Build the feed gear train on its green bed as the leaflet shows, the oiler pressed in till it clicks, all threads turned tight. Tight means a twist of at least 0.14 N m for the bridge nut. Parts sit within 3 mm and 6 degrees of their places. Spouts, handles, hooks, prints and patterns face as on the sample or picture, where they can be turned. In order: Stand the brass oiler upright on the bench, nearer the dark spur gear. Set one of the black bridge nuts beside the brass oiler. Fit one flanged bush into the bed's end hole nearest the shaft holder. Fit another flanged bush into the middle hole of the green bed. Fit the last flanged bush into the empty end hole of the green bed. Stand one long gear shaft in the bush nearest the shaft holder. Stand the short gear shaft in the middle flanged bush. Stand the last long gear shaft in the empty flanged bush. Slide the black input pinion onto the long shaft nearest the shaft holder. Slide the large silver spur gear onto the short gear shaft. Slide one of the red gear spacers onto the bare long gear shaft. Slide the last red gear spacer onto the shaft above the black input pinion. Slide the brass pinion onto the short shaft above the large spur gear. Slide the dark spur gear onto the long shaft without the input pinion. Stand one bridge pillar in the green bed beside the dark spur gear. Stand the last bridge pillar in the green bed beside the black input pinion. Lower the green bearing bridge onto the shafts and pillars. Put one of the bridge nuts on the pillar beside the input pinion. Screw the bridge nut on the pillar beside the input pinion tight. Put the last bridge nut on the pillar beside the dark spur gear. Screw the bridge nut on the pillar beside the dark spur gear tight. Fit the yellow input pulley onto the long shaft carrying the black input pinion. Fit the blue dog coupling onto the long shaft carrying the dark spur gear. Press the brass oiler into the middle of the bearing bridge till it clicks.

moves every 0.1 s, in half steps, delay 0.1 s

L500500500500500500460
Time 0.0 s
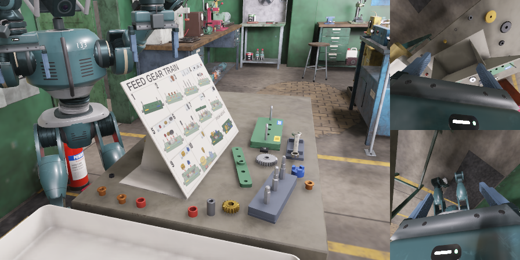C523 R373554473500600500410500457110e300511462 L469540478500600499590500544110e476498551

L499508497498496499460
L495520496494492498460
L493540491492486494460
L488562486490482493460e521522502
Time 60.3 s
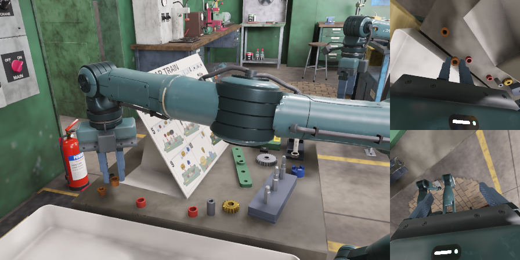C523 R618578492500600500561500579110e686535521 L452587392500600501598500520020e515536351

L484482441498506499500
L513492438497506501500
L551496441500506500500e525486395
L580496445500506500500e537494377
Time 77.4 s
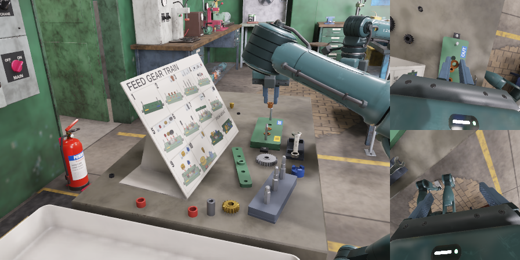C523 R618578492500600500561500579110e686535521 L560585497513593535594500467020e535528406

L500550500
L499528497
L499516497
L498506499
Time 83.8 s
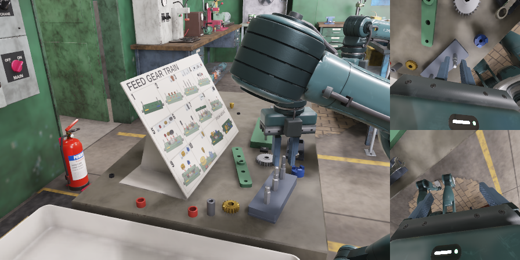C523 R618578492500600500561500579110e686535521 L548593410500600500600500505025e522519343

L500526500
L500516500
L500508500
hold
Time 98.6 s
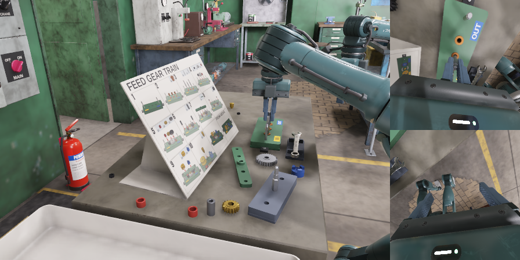C523 R618578492500600500561500579110e686535521 L557593486500600500596500471010e542527413

L500512500e504498502
L500512500
L500510500
L500512500
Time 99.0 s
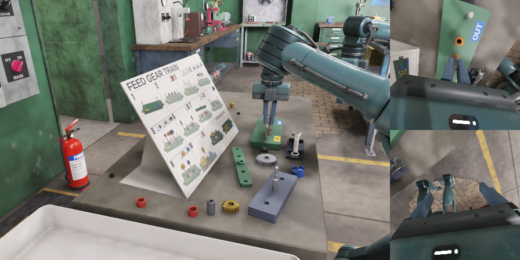C523 R618578492500600500561500579110e686535521 L557595486500600500596500471010e542527413

L500512500
L500512500
L500510500
L500514500
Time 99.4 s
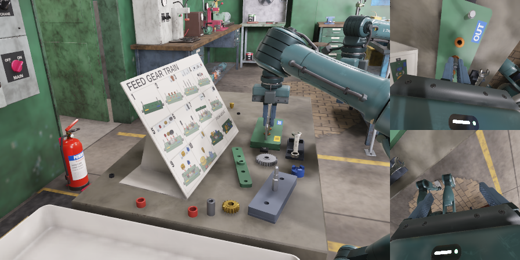C523 R618578492500600500561500579110e686535521 L557597486500600500596500471010e542528414

L500520500
L500522500
L500502500
hold
hold
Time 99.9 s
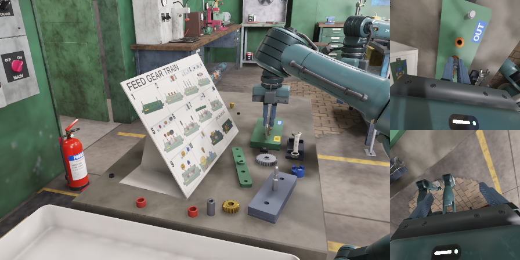C523 R618578492500600500561500579110e686535521 L557597486500600500596500471010e542528414

hold
hold
hold
L500500500500500500515
L500496500
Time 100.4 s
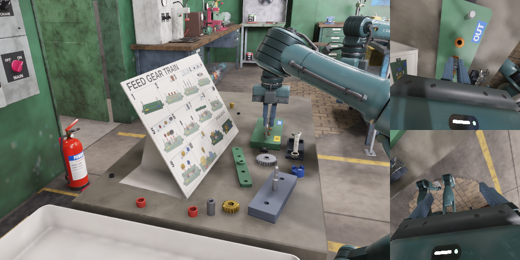C523 R618578492500600500561500579110e686535521 L557597486500600500596500471011e542528414

L500486500
L500476500
L500466500
L499458497
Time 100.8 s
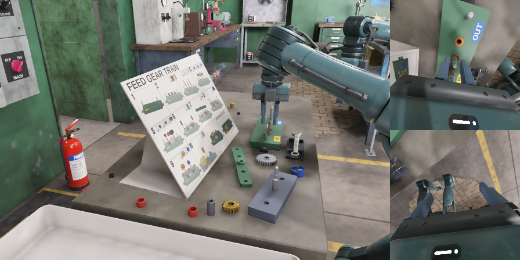C523 R618578492500600500561500579110e686535521 L557594486500600500596500471025e542526413

L497450486500502500500
L494448469500504500500
L489458439500506500500
L486468411500508500500
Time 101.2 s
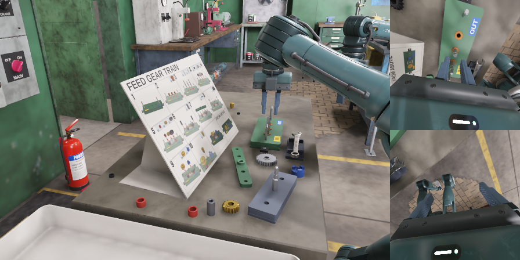C523 R618578492500600500561500579110e686535521 L556585483500600500595500469025e541521410

L483480397500508500500
L481490392498510499500
L481494392498510499500e460480405
L483494393498512499500e468482402
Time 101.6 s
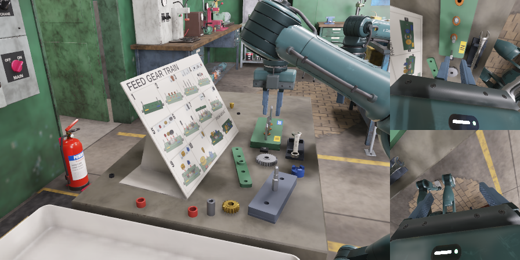C523 R618578492500600500561500579110e686535521 L552580460500600501593501462025e529514386

L483494393498512499500
L481496392498512499500
L481496392498512499500
L482494390498512499500
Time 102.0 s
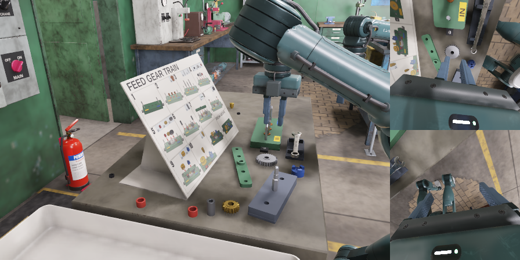C523 R618578492500600500561500579110e686535521 L548579437500600501589501455025e523514364

L481494392498512499500e496512387
L481494392498510499500
L483498393498510499500
L484502400499510502500
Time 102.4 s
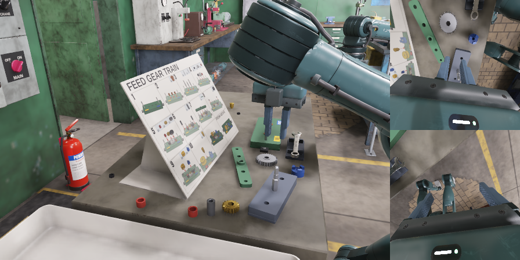C523 R618578492500600500561500579110e686535521 L544577415500600501585500448025e523518340

L486508416499510502500
L489514439498508499500
L493516465
L497516486498502499500
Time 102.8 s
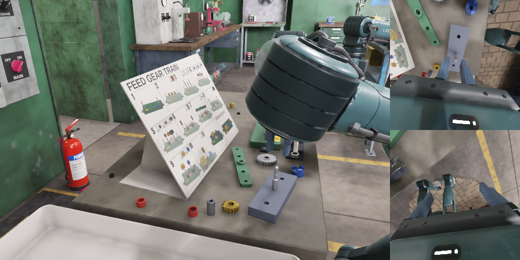C523 R618578492500600500561500579110e686535521 L542579399500600501582501443025e525526325

L499512497
L500508500
hold
hold
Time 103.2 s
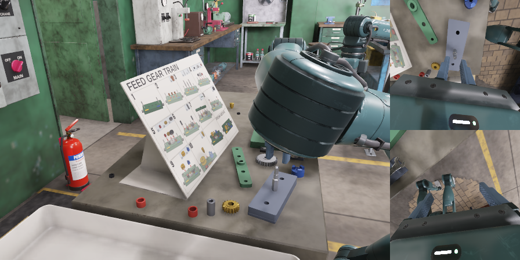C523 R618578492500600500561500579110e686535521 L542582398500600500581500442025e525526325

hold
L498510499
L498522499e499500502
L500536500500502500500
L502542501
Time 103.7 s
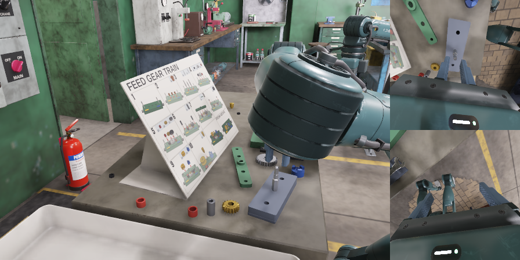C523 R618578492500600500561500579110e686535521 L541585398500600500581500442025e525527325

L500548500
L500546500
L500536500
L500526500
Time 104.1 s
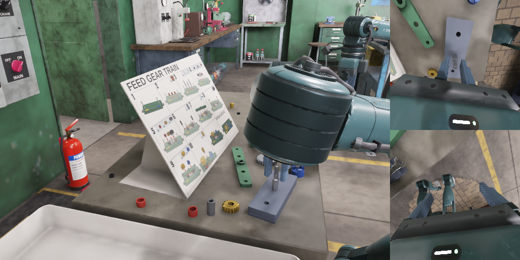C523 R618578492500600500561500579110e686535521 L541594398500600500581500441025e523530326

L500516500
L500508500
hold
hold
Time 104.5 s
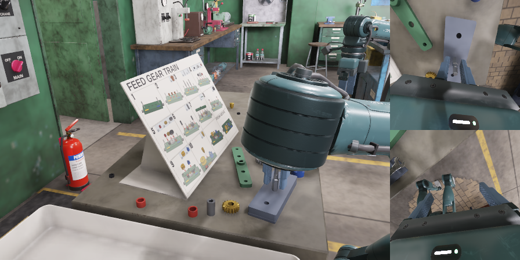C523 R618578492500600500561500579110e686535521 L541597398500600500581500441025e523531326

L500500500
hold
L500500500500500500475
hold
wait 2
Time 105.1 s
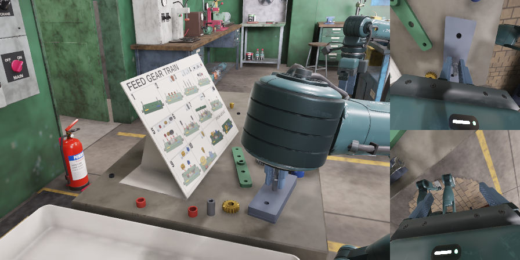C523 R618578492500600500561500579110e686535521 L541597398500600500581500441011e523531326

hold
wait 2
L500490500
L500480500
L499470502500498500500
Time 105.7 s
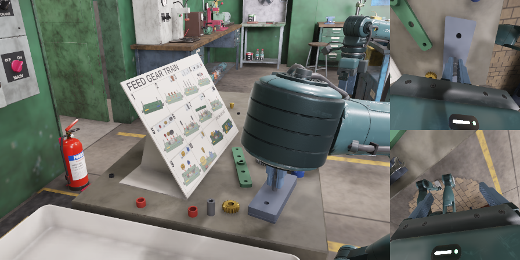C523 R618578492500600500561500579110e686535521 L541596398500600500581500441010e523531326

L503464508
L511456526500496500500e499464532
L519456552500496500500
L529466575500494500500
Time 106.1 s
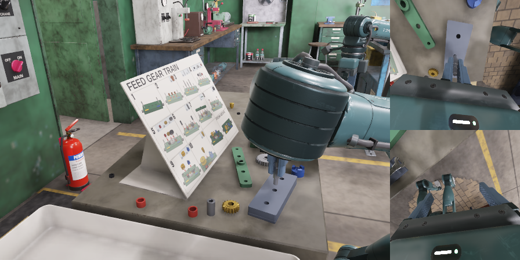C523 R618578492500600500561500579110e686535521 L543588402500600500582500443010e523524332

L537478592500492500500
L540488600500492500500e495458620
L539492602502492501500e504464619
L538494601502490501500e511474613
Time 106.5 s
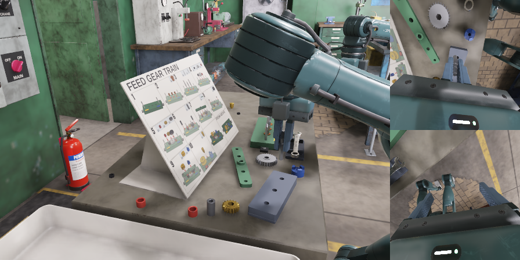C523 R618578492500600500561500579110e686535521 L551584421500600499585500447010e522515356

L536494600502490501500e517482609
L532494603501490498500e523490605
L525494604501490498500e528494599
L518494606502490501500
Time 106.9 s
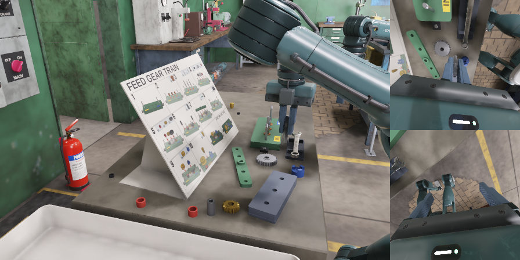C523 R618578492500600500561500579110e686535521 L558582442500600500589500454010e526513379

L511494607502490501500
L505494606502490501500
L499494606502490501500
L496494607502490501500
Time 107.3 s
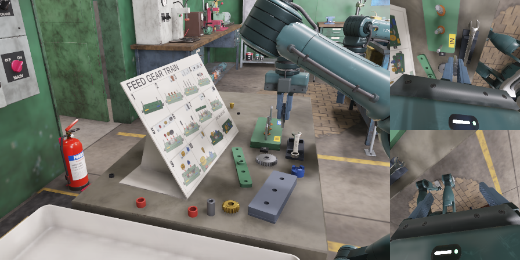C523 R618578492500600500561500579110e686535521 L560581465500600500592500461010e535515398

L496496607502492501500
L495506604502492501500
L493518597502492501500
L495538574499494502500
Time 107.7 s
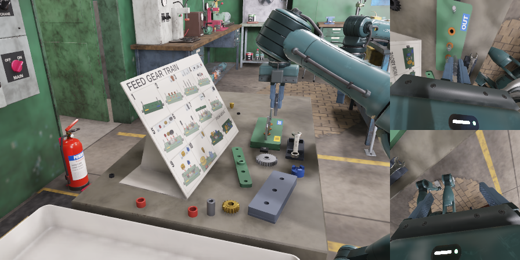C523 R618578492500600500561500579110e686535521 L560581487500600500594500467010e547523416

L495548548499494502500
L494542524
L495530507502496501500
L497518501
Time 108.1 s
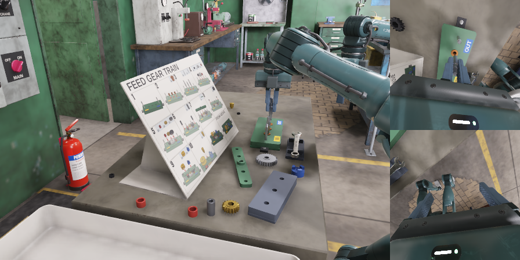C523 R618578492500600500561500579110e686535521 L560590496500600500595500470010e552530422

L498510499
hold
hold
hold
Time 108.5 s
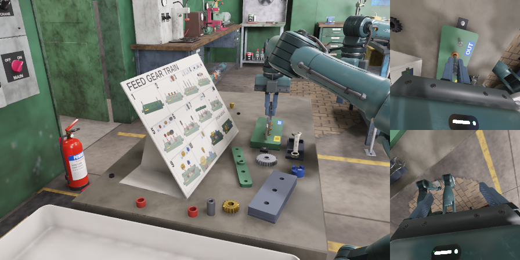C523 R618578492500600500561500579110e686535521 L560592496500600500596500471010e551531422

L500500500
L500504500
L500508500
L500510500
L500512500
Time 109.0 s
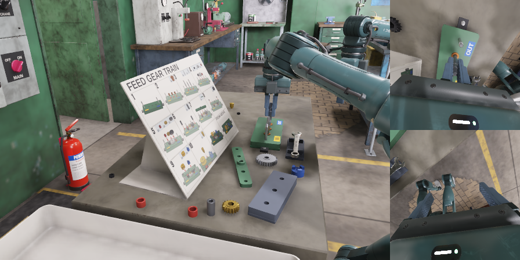C523 R618578492500600500561500579110e686535521 L560593496500600500596500471010e551531422

L500512500
L500512500
L500512500
L500512500
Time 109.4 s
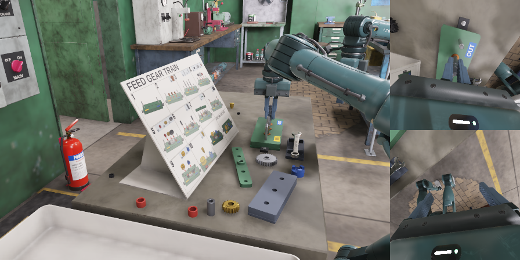C523 R618578492500600500561500579110e686535521 L560595496500600500596500471010e551533422

L500512500
L500512500
L500512500
L500514500
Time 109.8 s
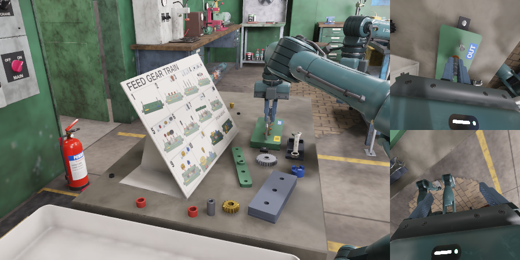C523 R618578492500600500561500579110e686535521 L560597496500600500596501471010e551533422

L500520500
L500522500
L500502500
hold
hold
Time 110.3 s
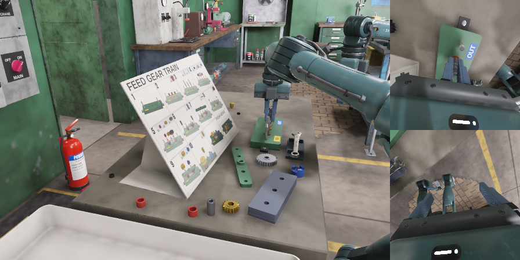C523 R618578492500600500561500579110e686535521 L560597496499600500596500471010e551533422

hold
hold
hold
L500500500500500500512
L500496500
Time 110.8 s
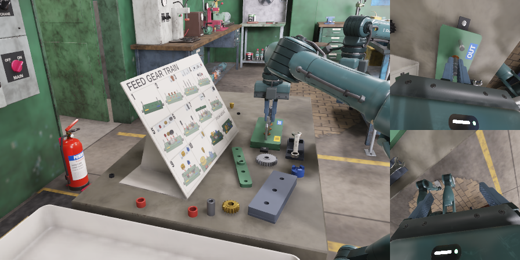C523 R618578492500600500561500579110e686535521 L560597496500600500596500471014e551533422

L500486500
L500474500
L500462500
L500456500
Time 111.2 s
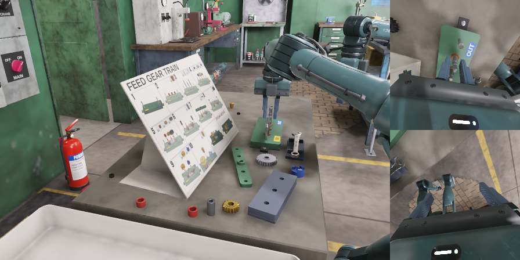C523 R618578492500600500561500579110e686535521 L560592496500600500596501471022e551531422

L498452499
L498454495
L489460474
L478468449
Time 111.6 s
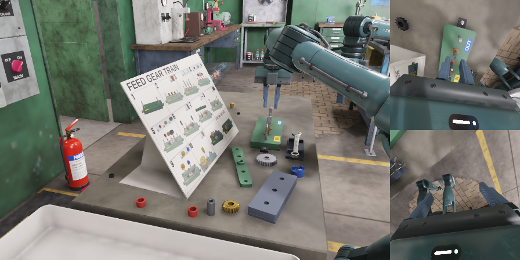C523 R618578492500600500561500579110e686535521 L559584495500600500596501471022e552528421

L467476423
L461484403
L458488395
L457492392e440472401
